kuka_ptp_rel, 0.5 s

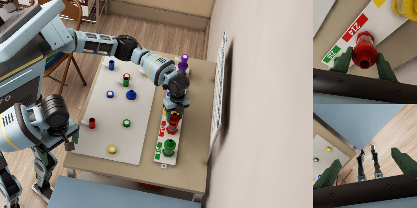R joints 124 15 -76 76 -78 111 -114, 495 -62 426, 0 0 -100, 0 -100 0, 110. L joints 69 60 -48 68 73 -85 156, 524 542 105, 10 -5 -99, 42 91 0, 51. Torso joints 475. Base. Camera 1117 -453 1534, -38 53 -76, 73 68 11

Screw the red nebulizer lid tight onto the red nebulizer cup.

L: PTP_REL {A1 -0.61, A2 -0.99, A3 -0.15, A4 -1.40, A5 -0.51, A6 1.17, A7 -0.55}
L: GRIP(44.1)
